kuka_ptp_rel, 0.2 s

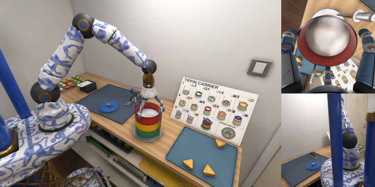R joints 13 33 -16 99 11 49 -51, 493 -203 167, 0 -1 -100, 95 30 0, 142, tips 0 -86 144, 75 43 144, -75 42 144. Torso joints 579. Base. Camera 46 -694 648, 54 68 -50, 78 -62 0

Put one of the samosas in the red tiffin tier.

PTP_REL {A1 -0.24, A2 -1.75, A3 -0.37, A4 -0.86, A5 -0.72, A6 2.56, A7 0.49}
